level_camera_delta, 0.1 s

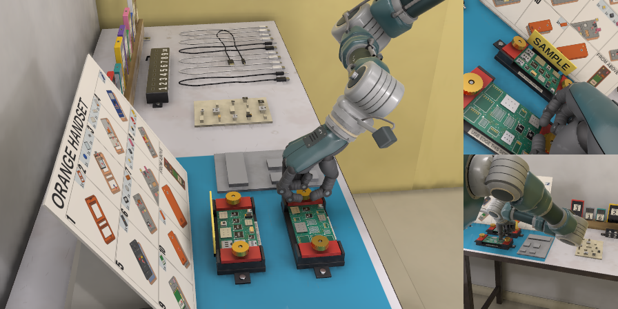R 114 578 749, -1 100 -1, -99 -1 -15, 3, tips 18 33 107, 18 60 108, 6 43 74, -10 41 66, -22 40 59. Base. Camera 616, -1 54 84, 100 2 0

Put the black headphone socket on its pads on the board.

R494480525500501500504t500497500i500503500m500500500r500500500l500500500 B500500500
